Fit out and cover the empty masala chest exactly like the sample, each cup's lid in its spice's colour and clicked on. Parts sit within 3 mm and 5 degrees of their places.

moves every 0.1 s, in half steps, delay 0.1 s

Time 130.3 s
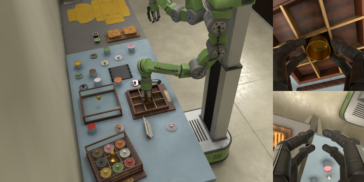C544 R511814761500600500554500416015t519484647i518516647m482515647r482485647e554767698 L493840581500600500488500401052t518534647i518466646m482466646r482534646e569791584

L500464502
L493458517
L483462535t500497500i500502500m500502500r500498500
L466470559t500492500i500508500m500508500r500492500
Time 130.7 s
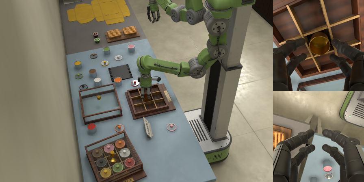C544 R511814761500600500554500416015t519484647i518516647m482515647r482485647e554767698 L493834583500600500488500401052t518534647i518466646m482466646r482533646e568790585

L456480578t500489500i500511500m500512500r500488500
L451490588t500499500i500501500m500501500r500499500
L451496590t500490498i500514497m500514497r500486497
L453500588t500497500i500501500m500502500r500498500
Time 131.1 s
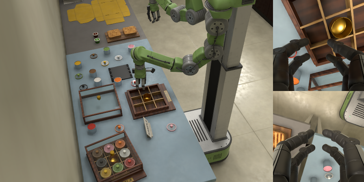C544 R511814761500600500554500416015t519484647i518516647m482515647r482485647e554767698 L482830601500600499488499401037t518526647i518473646m482473646r482526646e554786591

L455506586i500503501m500504501r500497501
L456518582t500494498i500509498m500509498r500491498
L460530573t500483493i500525490m500524490r500476490
L474536550t500501501i500500501m500499501r500502501
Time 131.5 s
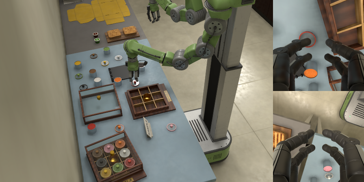C544 R511814761500600500554500416015t519484647i518516647m482515647r482485647e554767698 L473832618501600499488499401026t518520646i518479646m482480646r482520646e546783597

L488534525t500507503m500491503
L496522506r500514505
hold
hold
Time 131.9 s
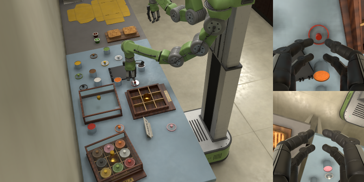C544 R511814761500600500554500416015t519484647i518516647m482515647r482485647e554767698 L469839625501600499488500401023t518520647i518481646m482481646r482520646e542781601

Li500499500
L502502498
L502516500
L502532500
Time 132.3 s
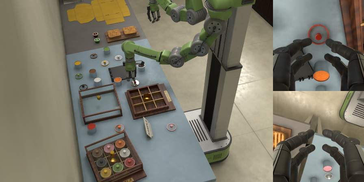C544 R511814761500600500554500416015t519484647i518516647m482515647r482485647e554767698 L469839625500600500488500401026t518521647i518479647m482479646r482521647e542781601

L504534500
L504530498t500497500i500503500m500502500r500497500
L504518498t500494500i500506500m500504500r500495500
L504508498
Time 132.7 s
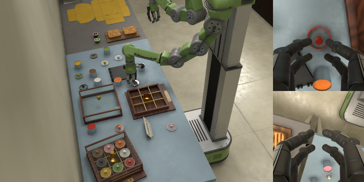C544 R511814761500600500554500416015t519484647i518516647m482515647r482485647e554767698 L469846625500600500488500401026t518521647i518479647m482479646r482521647e542782601

Lt500496500i500505500m500504500r500495500
Lt500499500i500501500m500501500r500499500
Lt500494498i500509497m500507498r500492497
Lt500488495i500517493m500516494r500484493
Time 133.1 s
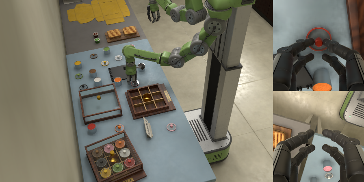C544 R511814761500600500554500416015t519484647i518516647m482515647r482485647e554767698 L469847625500600500488500401015t518515647i518484647m482483646r482515647e542782600

Lt500484493i500522490m500520491r500480491
Lt500487495i500518492m500513495r500488495
Lt500489496i500515494m500505498r500495498
Lt500492497i500512496m500502500r500498500
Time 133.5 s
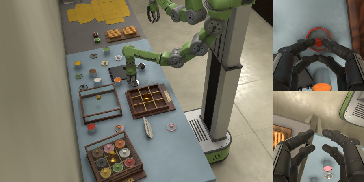C544 R511814761500600500554500416015t519484647i518516647m482515647r482485647e554767698 L469847625500600500488500401010t518513646i518487646m482493643r482505642e542783600

L502494498t500495498i500508497m500498501r500502501
L499474492t500496499i500506498m500497502r500504502
L499450482500496500500t500497499i500505499m500496502r500504502
L495434456500492500500t500497499i500503499m500496501r500504502
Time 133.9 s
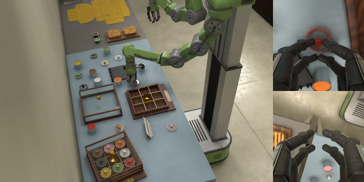C544 R511814761500600500554500416015t519484647i518516647m482515647r482485647e554767698 L469844624500600500489500401012t518514647i518486646m482491644r482508644e542782600

L491432431500488500500t500497499m500496501r500504501
L487444411500484500500t500498499i500503499r500503501
L482456399500482498500i500503499m500497501r500503501
L482468393500480498500i500502499
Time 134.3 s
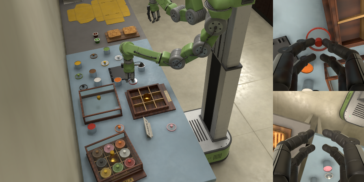C544 R511814761500600500554500416015t519484647i518516647m482515647r482485647e554767698 L466832612499600501497500400013t518514647i518486647m482487646r482512645e542781595

L481476391498480500500
L481484391498480500500i500503499
L484488393500480498500t500497499i500505498m500502499r500498499
L484490397500482500500t500496499i500506498m500503499r500497499
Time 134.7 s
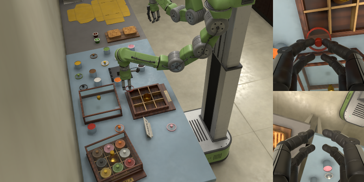C544 R511814761500600500554500416015t519484647i518516647m482515647r482485647e554767698 L462826588499600500512501401013t518514647i518485647m482485646r482513646e538778586

L485494405498484500500i500507498
L488496421498486500500m500503499r500497499
L491496439498488500500i500505499m500501500r500499500
L497496466t500497499i500504499m500499500r500501500
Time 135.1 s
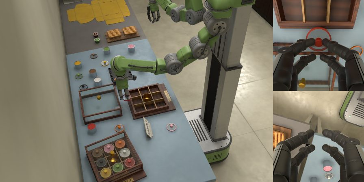C544 R511814761500600500554500416015t519484647i518516647m482515647r482485647e554767698 L458825568500600501524500403012t518514647i518486647m482488645r482510645e533775578

L501498488i500503499m500498501r500502501
Lt500498499m500497501r500503501
Li500503499
Li500502499
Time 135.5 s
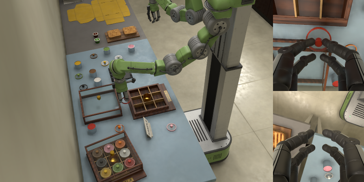C544 R511814761500600500554500416015t519484647i518516647m482515647r482485647e554767698 L457825564500600500527500404013t518514647i518485647m482487646r482512646e532774576

B505502500
Lm500499500r500501500 B514506501
Li500503499 B523510501
Li500505499m500501500r500499500 B532513501
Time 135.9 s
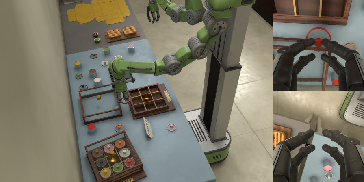C544 R510814760500600500554500416015t519484647i518516647m482515647r482485647e551767696 L456824563500600499527500404013t518514647i518485647m482486646r482513646e530774574

Lt500497499i500506498m500502499r500498499 B539516502
Lt500496499i500507498m500503499r500497499 B545519503
Li500506498 B549520503
Lt500497499i500505498m500501500r500499500 B551521502
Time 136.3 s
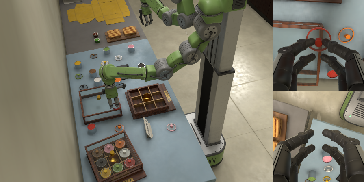C544 R494814748500600500555500416015t519484647i518516647m482515647r482485647e537767686 L441825551500600500528500404012t518514647i518486647m482487645r482512645e516774563

Li500504498m500499500r500501500 B550521502
Lt500498499i500503499 B548520502
Lm500498501r500502501 B545518502
Lr500502501 B540516502
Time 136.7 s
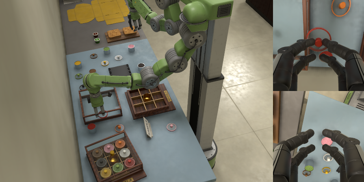C544 R474814733500600500556500417015t519484647i518516647m482515647r482485647e517767672 L422825536500600500528500404012t518514647i518486647m482487645r482511645e498774549

Lt500497499i500504499m500500501r500500501 B533514502
Lm500501500r500499500 B524510502
B515506501
Li500503499m500499500r500501500
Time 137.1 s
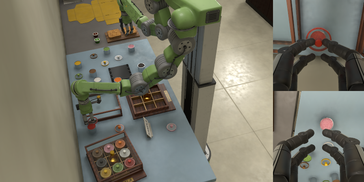C544 R460814723500600500556500417015t519484647i518516647m482515647r482485647e504767662 L409826525501600500529500404013t518514647i518486647m482486646r482512646e485774539

Lt500498500
hold
Li500502499m500499500
Lt500498499r500501500
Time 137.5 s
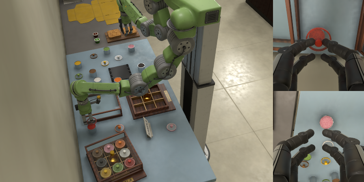C544 R460814723500600500556500417015t519484647i518516647m482515647r482485647e503767661 L410825525500600500529500404013t518514647i518486647m482486646r482513646e484774539

hold
hold
Lt500499499
Lm500499500
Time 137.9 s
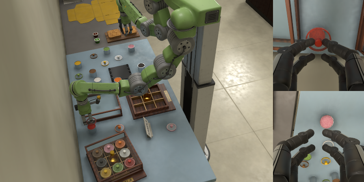C544 R459814722500600500556500417015t519484647i518516647m482515647r482485647e503767661 L408825524500600500529500404013t518514647i518485647m482485646r482514646e484774538

hold
L504500502t500496499i500505498m500503499r500497499
L502510504t500494498i500509497m500507498r500493498
L502518506t500493497i500510496m500508497r500492497
